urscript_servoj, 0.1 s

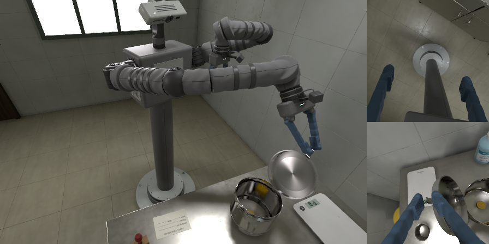R joints 103 -6 -89 44 -141 90 -133, 785 49 306, 66 -6 -75, -28 -94 -17, 16. L joints 118 40 -82 128 -97 119 -125, 318 123 307, 0 0 -100, 5 -100 0, 124. Camera 855 -529 715, -61 51 -60, 63 78 2
servoj([1.8007, -0.1033, -1.5620, 0.7722, -2.4621, 1.5726, -2.3284]) # right
rq_move(222) # right
servoj([2.0623, 0.6962, -1.4247, 2.2401, -1.6848, 2.0702, -2.1832]) # left
rq_move(0) # left

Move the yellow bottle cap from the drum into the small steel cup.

servoj([1.8441, -0.0524, -1.5706, 0.8637, -2.4420, 1.6466, -2.3296]) # right
